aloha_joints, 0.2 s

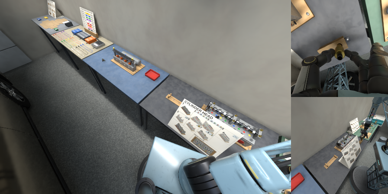R joints 52 40 -18 124 33 21 44, 262 -487 101, 0 0 -100, -78 -63 0, 24, tips 0 -25 175, 30 105 172, 0 23 178, -30 105 172. Torso joints 636. Base. Camera 8 228 937, 54 20 -82, 35 -94 0
[0.910, 0.692, -0.312, 2.160, 0.573, 0.365, 0.765, 0.16, 0.000, -0.025, 0.175, 0.030, 0.105, 0.172, 0.000, 0.023, 0.178, -0.030, 0.105, 0.172, 0.636, 0.000, 0.000, 0.000]

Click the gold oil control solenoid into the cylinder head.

[0.849, 0.661, -0.353, 2.158, 0.554, 0.407, 0.811, 0.06, 0.000, 0.002, 0.163, 0.030, 0.108, 0.170, 0.000, -0.021, 0.154, -0.030, 0.108, 0.170, 0.636, 0.000, 0.000, 0.000]
